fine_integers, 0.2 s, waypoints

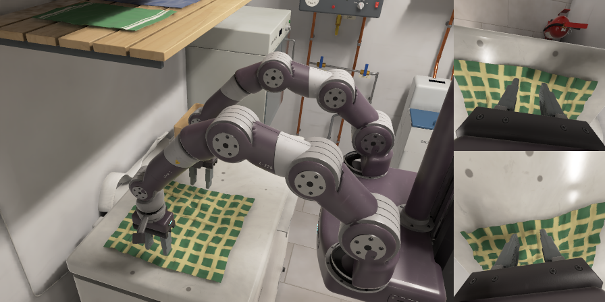R 543 -137 53, -1 7 -100, -100 2 1, 44. L 545 161 53, -1 -7 -100, 100 -4 -1, 43. Base. Camera 162 770 812, 26 -80 -54, -95 -32 2
54300,-13735,5324,-21711,22050,914,4351,54505,16071,5303,22289,21455,-872,4300,0,0,0

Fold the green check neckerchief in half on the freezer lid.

53768,-13817,3836,-21714,22041,908,4351,54060,16481,3811,22101,21650,-877,4300,1,-16,0
